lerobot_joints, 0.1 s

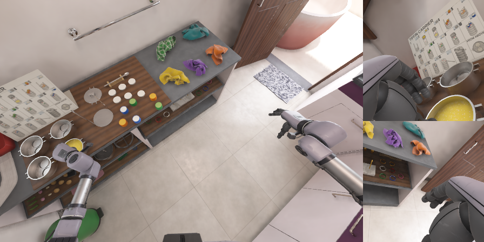R joints -26 71 117 39 -43 38, 430 -476 274, 0 0 -100, 100 0 0, 96, tips 15 -12 123, 26 105 124, 5 106 125, -16 106 122, -40 102 103. L joints -16 30 83 -41 -57 100, 369 613 148, 18 42 -89, -35 -82 -45, 32, tips 15 -23 124, 23 -70 125, 5 -70 126, -13 -71 122, -33 -71 109. Torso joints 631. Base. Camera 216 -1 918, 36 -1 -93, -3 -100 0
{"right_j1.pos": -25.9, "right_j2.pos": 71.3, "right_j3.pos": 116.6, "right_j4.pos": 39.3, "right_j5.pos": -43.0, "right_j6.pos": 38.4, "right_grip.pos": 100, "right_thumb_x.pos": 15.0, "right_thumb_y.pos": -12.0, "right_thumb_z.pos": 123.1, "right_index_x.pos": 25.9, "right_index_y.pos": 105.4, "right_index_z.pos": 124.4, "right_middle_x.pos": 5.0, "right_middle_y.pos": 106.3, "right_middle_z.pos": 125.3, "right_ring_x.pos": -16.1, "right_ring_y.pos": 106.2, "right_ring_z.pos": 121.7, "right_little_x.pos": -39.7, "right_little_y.pos": 102.0, "right_little_z.pos": 103.2, "left_j1.pos": -15.9, "left_j2.pos": 30.3, "left_j3.pos": 82.8, "left_j4.pos": -40.9, "left_j5.pos": -57.1, "left_j6.pos": 100.2, "left_grip.pos": 33, "left_thumb_x.pos": 14.9, "left_thumb_y.pos": -23.4, "left_thumb_z.pos": 124.2, "left_index_x.pos": 22.6, "left_index_y.pos": -70.2, "left_index_z.pos": 125.5, "left_middle_x.pos": 5.0, "left_middle_y.pos": -70.4, "left_middle_z.pos": 125.5, "left_ring_x.pos": -12.9, "left_ring_y.pos": -70.9, "left_ring_z.pos": 121.7, "left_little_x.pos": -33.2, "left_little_y.pos": -71.5, "left_little_z.pos": 109.5, "t1.pos": 630.6, "forward.pos": 0.0, "left.pos": 0.0, "turn_left.pos": 0.0}

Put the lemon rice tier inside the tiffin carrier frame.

{"right_j1.pos": -29.0, "right_j2.pos": 76.1, "right_j3.pos": 117.0, "right_j4.pos": 38.3, "right_j5.pos": -39.7, "right_j6.pos": 43.5, "right_grip.pos": 100, "right_thumb_x.pos": 15.0, "right_thumb_y.pos": -12.0, "right_thumb_z.pos": 123.1, "right_index_x.pos": 25.9, "right_index_y.pos": 105.4, "right_index_z.pos": 124.4, "right_middle_x.pos": 5.0, "right_middle_y.pos": 106.3, "right_middle_z.pos": 125.3, "right_ring_x.pos": -16.1, "right_ring_y.pos": 106.2, "right_ring_z.pos": 121.8, "right_little_x.pos": -39.7, "right_little_y.pos": 102.0, "right_little_z.pos": 103.2, "left_j1.pos": -16.5, "left_j2.pos": 31.0, "left_j3.pos": 84.6, "left_j4.pos": -39.7, "left_j5.pos": -58.1, "left_j6.pos": 99.5, "left_grip.pos": 33, "left_thumb_x.pos": 14.8, "left_thumb_y.pos": -23.6, "left_thumb_z.pos": 124.3, "left_index_x.pos": 22.2, "left_index_y.pos": -70.4, "left_index_z.pos": 125.5, "left_middle_x.pos": 5.0, "left_middle_y.pos": -69.7, "left_middle_z.pos": 125.1, "left_ring_x.pos": -13.3, "left_ring_y.pos": -70.2, "left_ring_z.pos": 121.8, "left_little_x.pos": -32.8, "left_little_y.pos": -71.4, "left_little_z.pos": 109.5, "t1.pos": 604.8, "forward.pos": 0.0, "left.pos": 0.2, "turn_left.pos": 0.0}
